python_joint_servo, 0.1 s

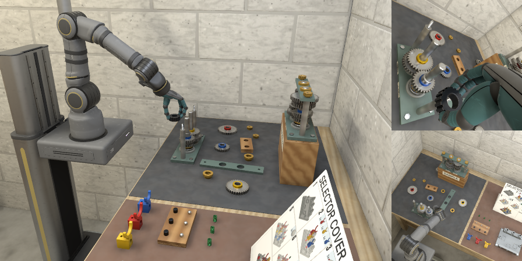R joints 4 -6 -7 127 42 43 -79, 415 20 1019, -1 -1 -100, 76 65 -1, 35, tips 12 15 104, 20 63 105, 4 63 105. Torso joints 555. Base. Camera 730 -1092 1478, -19 89 -41, 98 20 0
arm.servo_j([0.069, -0.104, -0.123, 2.217, 0.728, 0.747, -1.385])
arm.gripper.move(0.035)
arm.move_thumb(0.012, 0.015, 0.104)
arm.move_index(0.020, 0.063, 0.105)
arm.move_middle(0.004, 0.063, 0.105)
torso.move(0.555)
base.move(0.000, 0.000, 0.000)

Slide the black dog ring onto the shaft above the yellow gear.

arm.servo_j([-0.015, -0.119, 0.055, 2.217, 0.611, 0.549, -0.958])
arm.gripper.move(0.021)
arm.move_thumb(0.015, 0.047, 0.093)
arm.move_index(0.018, 0.047, 0.101)
arm.move_middle(0.004, 0.047, 0.100)
